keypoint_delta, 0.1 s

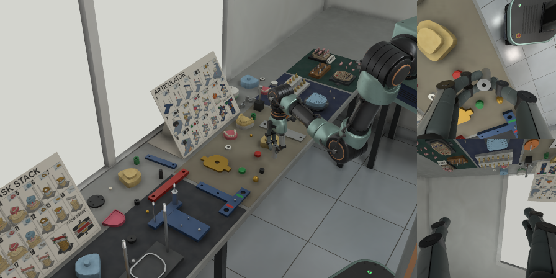R 643 884 1750, -57 25 78, -78 12 -61, 126, tips 0 -75 146, 12 74 147, -12 74 147. L 255 1128 1478, 0 100 1, 42 1 -91, 9, tips 0 13 145, 12 -15 146, -12 -12 146. Base. Camera 2019, 0 59 81, 100 0 0

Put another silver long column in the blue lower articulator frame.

R500500500499500500499500500 L478476478497500509502500490t500481490i500517493m500516493 B500500500
